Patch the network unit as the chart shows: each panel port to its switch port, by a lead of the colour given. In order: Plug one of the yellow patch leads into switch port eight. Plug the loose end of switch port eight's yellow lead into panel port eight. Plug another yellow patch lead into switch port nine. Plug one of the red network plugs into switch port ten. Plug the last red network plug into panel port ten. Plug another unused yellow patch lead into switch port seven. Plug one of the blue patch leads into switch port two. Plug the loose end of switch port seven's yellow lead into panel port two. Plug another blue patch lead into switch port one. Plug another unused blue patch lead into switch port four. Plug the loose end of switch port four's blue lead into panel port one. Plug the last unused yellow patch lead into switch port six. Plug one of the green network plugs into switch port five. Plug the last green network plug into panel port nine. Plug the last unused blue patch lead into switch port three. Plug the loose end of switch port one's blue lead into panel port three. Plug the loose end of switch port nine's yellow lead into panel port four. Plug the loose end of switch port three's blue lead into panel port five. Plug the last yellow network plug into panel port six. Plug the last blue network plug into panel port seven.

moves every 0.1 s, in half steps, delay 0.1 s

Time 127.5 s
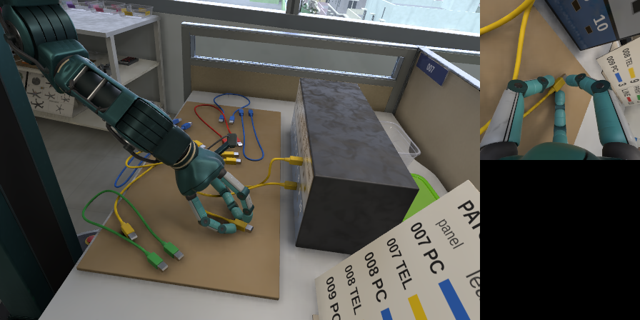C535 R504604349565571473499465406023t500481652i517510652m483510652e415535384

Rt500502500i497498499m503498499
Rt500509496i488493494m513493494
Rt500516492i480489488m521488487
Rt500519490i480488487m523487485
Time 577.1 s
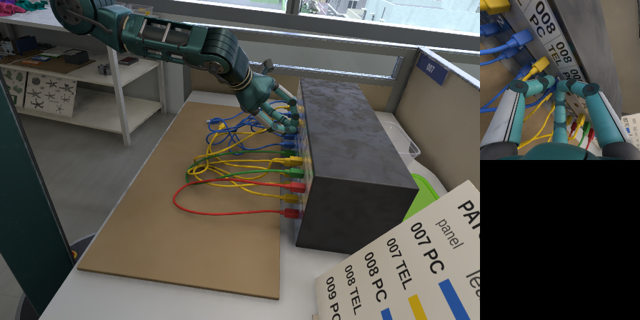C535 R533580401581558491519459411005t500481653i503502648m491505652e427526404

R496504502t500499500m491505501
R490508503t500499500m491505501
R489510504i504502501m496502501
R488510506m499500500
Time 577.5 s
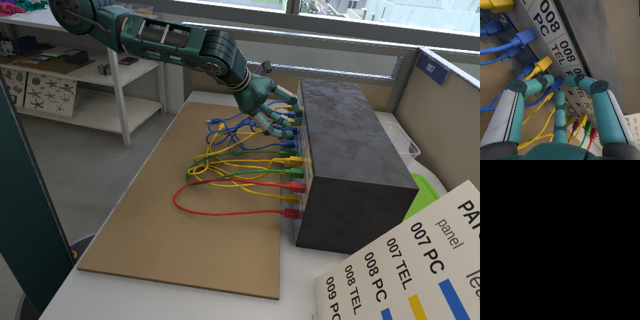C535 R532581402581558491519459411024t500479653i516510652m482511652e426526404

R488510506
R488510506i499499500m502499500
R489510504t500504499i495497498m504498498
R489510504t500508497i489494495m510494495
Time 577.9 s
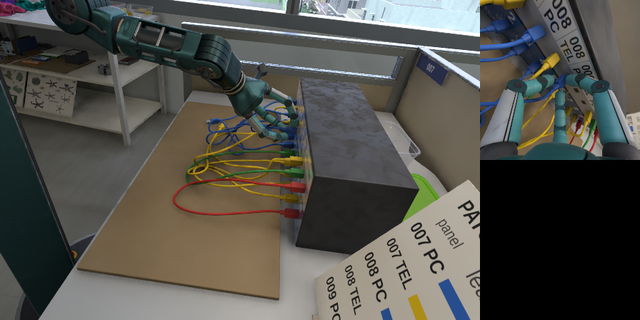C535 R530583403581558491519459411024t500480652i517510653m482510652e424526404

R492506504t500501500i501500500m501500500
Ri502501501
Rt500496502
Rt500500501m500500501
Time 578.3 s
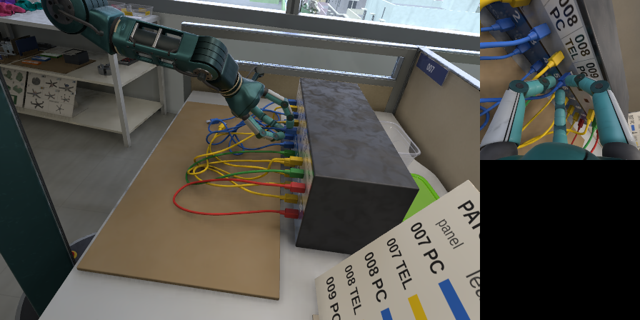C535 R528584404581558491519459411019t500483652i516509652m485509652e422526404

Rt500504501m503498501
hold
Rt500505500m504498500
Rt500506500m505497500
Rt500506500m505497500
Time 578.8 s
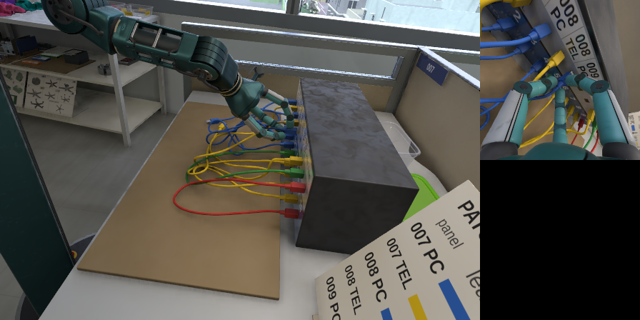C535 R528584404581558491519459411015t500486653i517510653m487507653e422526404

R501500498t500500499m505497500
Rm505497500
Rt500506497i496498498m504498497
Rt500511496i492495496m507496495
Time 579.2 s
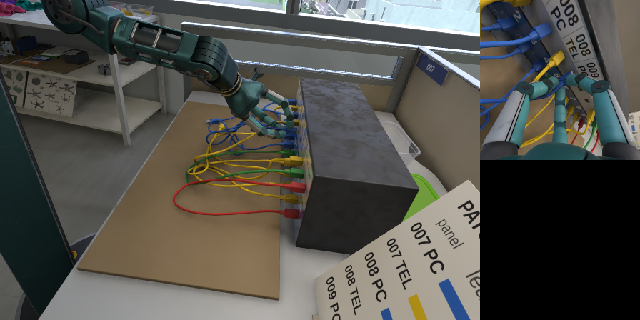C535 R528584404581558491519459411011t500487653i517510653m492505653e422526404

Rt500510497
Rt500509496i491495496m508495495
Rt500509496i490494496m509495495
Rt500510495i489493495m510494494
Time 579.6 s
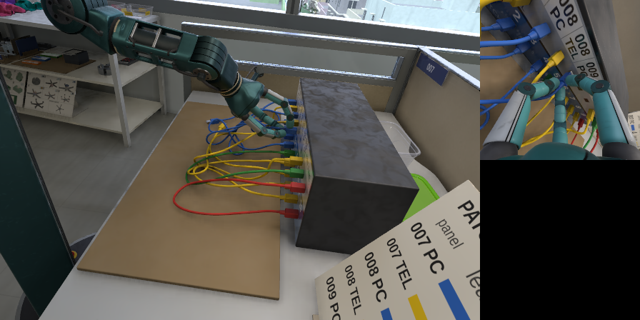C535 R528584403581558490519459411009t500490653i517510652m493504652e422526404

Rt500511495i488493494m511494493
Rt500512494i486492493m512493492
Rm513492492
Rt500513493i484491492m514492491
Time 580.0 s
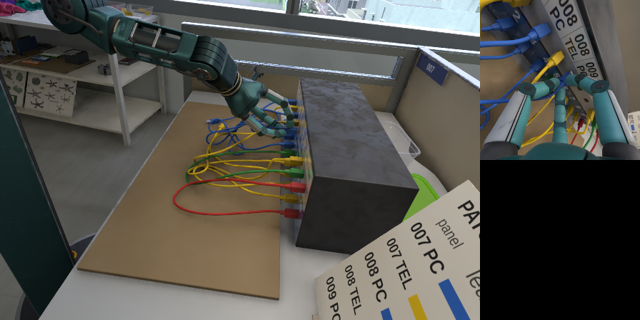C535 R528584403581558490519459411008t500491653i517510653m493504652e422526405

Rt500514493i483490491m515491490
hold
R504502498t500515492i481489490m517490489
R505500497499500502500
R511500496
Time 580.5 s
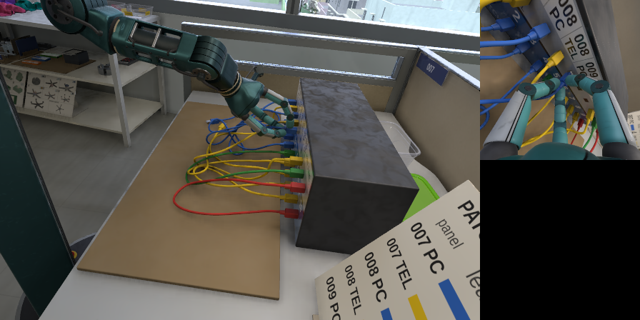C535 R528584403581558490519459411007t500491653i517510652m493504652e422526405

R514500496
R518500496
R521498496
R524498496
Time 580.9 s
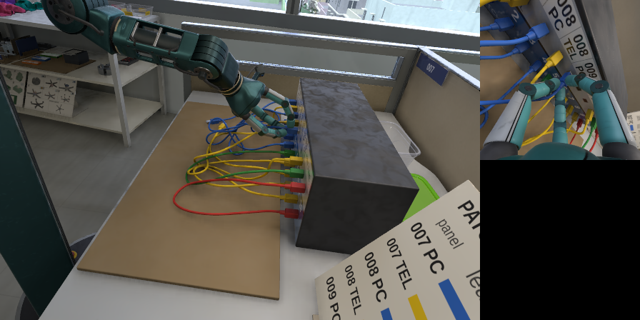C535 R529584403581559490519459411007t500492652i517510652m493504652e423526404

R527496495
hold
hold
hold
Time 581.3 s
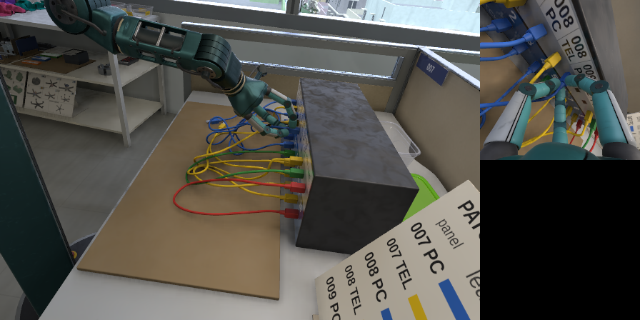C535 R530583403580559490519459411007t500492652i516509652m493504652e424526404

R512500497
R504500498
R501502498
R500502500i482490490m516491489
R498502499t500509495i486492493m511494493
